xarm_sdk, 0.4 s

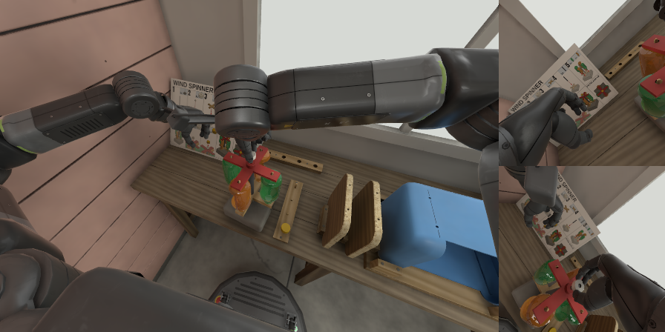R 381 106 1045, 2 -10 -99, 97 23 -1, 17, tips 16 31 124, 24 64 125, 7 63 125, -10 43 56, -22 42 51. L 454 299 981, 0 0 -100, -97 26 0, 36, tips 15 -21 124, 24 -73 126, 6 -72 125, -10 -40 66, -21 -39 60. Base. Head 16 48. Camera 91 24 1366, 60 18 -78, 27 -96 -1
right.set_servo_cartesian([380.5, 105.5, 1044.9, -179.6, 6.1, 103.3])
right.set_gripper_position(155)
right.move_thumb(15.8, 30.9, 124.0)
right.move_index(23.9, 64.0, 124.8)
right.move_middle(6.5, 62.8, 124.8)
right.move_ring(-10.4, 42.9, 55.7)
right.move_little(-22.1, 42.0, 50.6)
left.set_servo_cartesian([454.2, 298.6, 981.4, 180.0, 0.0, -105.2])
left.set_gripper_position(323)
left.move_thumb(14.5, -20.9, 124.4)
left.move_index(23.6, -72.5, 125.8)
left.move_middle(6.0, -72.2, 125.0)
left.move_ring(-10.0, -39.9, 65.8)
left.move_little(-21.3, -39.0, 59.6)
base.move(0.0, 0.0, 0.0)
head.move(15.6, 48.2)

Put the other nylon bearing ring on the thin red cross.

right.set_servo_cartesian([380.6, 105.3, 1027.6, -179.5, 5.7, 103.4])
right.set_gripper_position(24)
right.move_thumb(17.2, 45.9, 119.7)
right.move_index(22.6, 56.4, 122.6)
right.move_middle(6.3, 55.3, 121.9)
right.move_ring(-10.6, 43.2, 55.6)
right.move_little(-21.4, 41.1, 51.0)
left.move_thumb(14.7, -20.8, 124.4)
left.move_index(23.5, -72.6, 125.8)
left.move_middle(6.0, -72.2, 124.9)
left.move_ring(-10.0, -40.0, 65.4)
left.move_little(-21.0, -39.0, 59.6)
base.move(0.1, 0.0, 0.0)
